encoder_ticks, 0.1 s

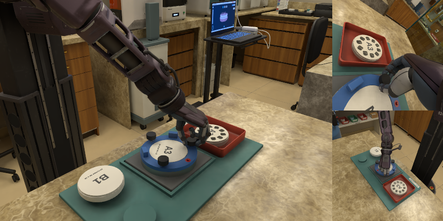R joints 97 35 -142 92 37 -15 76, 544 -144 63, -1 -1 -100, 87 50 -1, 16, tips 12 25 104, 20 55 105, 5 54 104, -9 34 54, -18 33 49. Torso joints 775. Base. Camera 699 -678 427, -34 82 -45, 92 39 0
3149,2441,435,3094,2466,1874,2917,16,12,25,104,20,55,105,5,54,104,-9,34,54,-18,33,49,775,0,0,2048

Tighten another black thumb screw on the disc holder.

3091,2471,547,3126,2469,1710,2965,0,21,70,72,16,28,92,4,31,92,-9,34,52,-17,34,47,775,0,0,2048
